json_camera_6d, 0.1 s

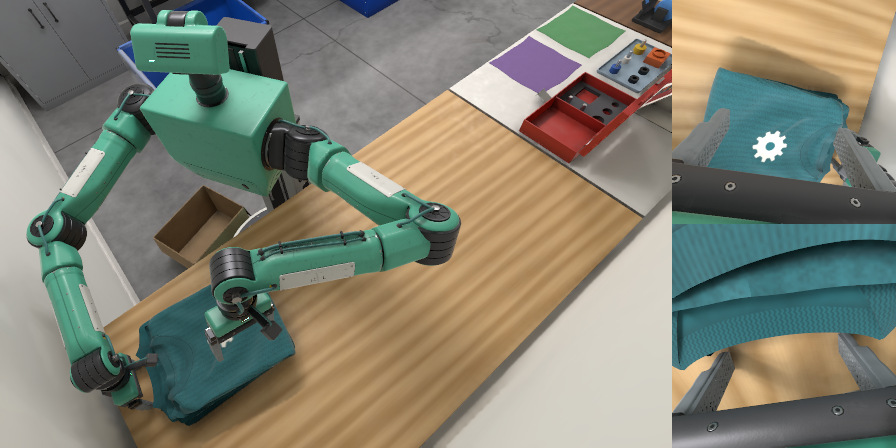R -500 418 1028, 6 52 86, 53 71 -47, 100. L -184 231 799, -8 70 71, -78 39 -48, 100. Base. Camera 1900, -7 -51 -86
{"right": {"position": [-0.500, 0.418, 1.028], "rotation": [0.848, -0.479, 0.229, 0.527, 0.711, -0.465], "gripper": 0.100}, "left": {"position": [-0.184, 0.231, 0.799], "rotation": [0.615, 0.590, -0.523, -0.785, 0.395, -0.478], "gripper": 0.100}, "base": [0.000, 0.000, 0.000]}

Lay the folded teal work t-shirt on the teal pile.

{"right": {"position": [-0.494, 0.418, 1.027], "rotation": [0.838, -0.491, 0.237, 0.542, 0.703, -0.460], "gripper": 0.100}, "left": {"position": [-0.184, 0.231, 0.799], "rotation": [0.615, 0.590, -0.523, -0.785, 0.395, -0.478], "gripper": 0.100}, "base": [0.000, 0.000, 0.000]}
